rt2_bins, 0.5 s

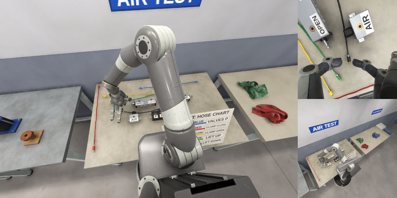R 451 279 91, -4 -7 -100, -88 48 0, 27, tips 0 -26 158, 30 124 157, 0 24 160, -30 122 159. Base. Camera 9 146 849, 54 -9 -84, -16 -99 0

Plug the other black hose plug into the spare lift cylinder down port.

0 129 140 96 139 123 151 210 128 128 128 128 128 128 128 128 128 128 128 128 128 128 128
